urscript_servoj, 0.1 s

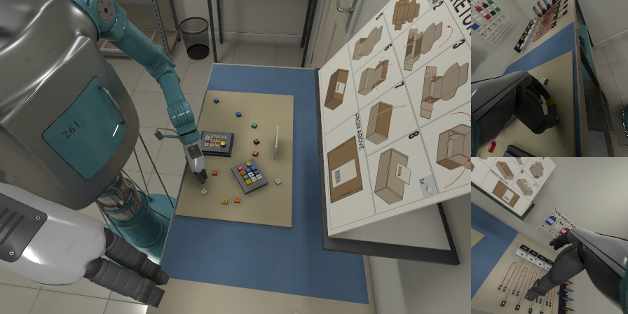R joints 126 54 -80 97 -92 97 -137, 472 -287 529, 0 0 -100, 100 0 0, 96, tips 15 -12 123, 21 106 124, 4 106 125. L joints 8 33 -44 118 22 -60 8, 335 96 6, 0 0 -100, -72 70 0, 5, tips 17 -32 106, 18 -60 108, 6 -44 69. Torso joints 405. Base. Camera 628 -307 818, -20 52 -83, 95 32 -3
servoj([2.1933, 0.9457, -1.3923, 1.6953, -1.6053, 1.6862, -2.3986]) # right
rq_move(0) # right
set_thumb([0.015, -0.012, 0.123]) # right
set_index([0.021, 0.106, 0.124]) # right
set_middle([0.004, 0.106, 0.125]) # right
servoj([0.1472, 0.5817, -0.7709, 2.0655, 0.3900, -1.0435, 0.1419]) # left
rq_move(242) # left
set_thumb([0.017, -0.032, 0.106]) # left
set_index([0.018, -0.060, 0.108]) # left
set_middle([0.006, -0.044, 0.069]) # left
set_torso([0.405])
set_base([0.000, 0.000, 0.0000])

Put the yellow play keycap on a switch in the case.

servoj([0.1479, 0.5821, -0.7703, 2.0686, 0.3906, -1.0466, 0.1428]) # left
rq_move(252) # left
set_thumb([0.017, -0.034, 0.105]) # left
set_index([0.018, -0.057, 0.106]) # left
set_middle([0.006, -0.044, 0.067]) # left
